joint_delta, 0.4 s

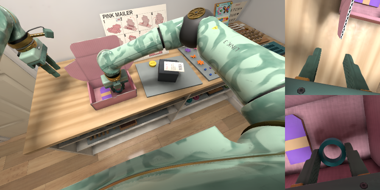R joints 99 10 -113 86 105 -77 99, 506 -18 56, 15 -1 -99, 4 -100 1, 43. L joints 75 23 -42 67 116 -143 -2, 600 220 180, 0 -14 -99, -100 -4 1, 40. Torso joints 321. Base. Camera 139 -24 523, 51 -18 -84, -34 -94 0

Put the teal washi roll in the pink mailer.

R451493489469447534486494 L500500500499500500499500 B500500500
